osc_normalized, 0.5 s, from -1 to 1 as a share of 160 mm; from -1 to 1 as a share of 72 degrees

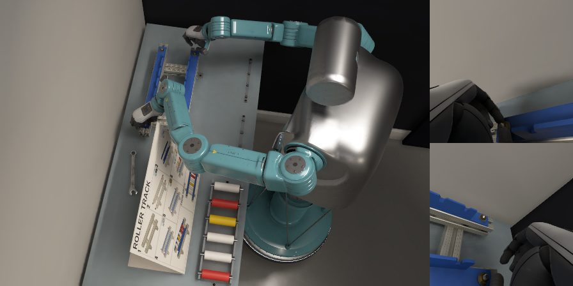R 593 -214 898, 0 0 -100, 97 -26 0, 8, tips 17 30 106, 18 64 108, 7 43 74. L 613 145 859, 0 0 -100, -67 -75 0, 2, tips 18 -34 106, 18 -59 108, 6 -43 74. Base. Camera 110 751 2365, 15 -39 -91, -90 -43 4

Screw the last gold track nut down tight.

[0.000, 0.000, 0.000, 0.000, 0.000, 0.000, 0.83, 0.000, 0.000, 0.000, 0.000, 0.000, 0.000, 0.000, 0.000, 0.000, 0.022, 0.008, 0.006, 0.095, 0.042, -0.612, 0.99, 0.009, -0.079, -0.046, 0.008, 0.068, -0.043, 0.003, 0.002, -0.033, 0.000, 0.000, 0.000]
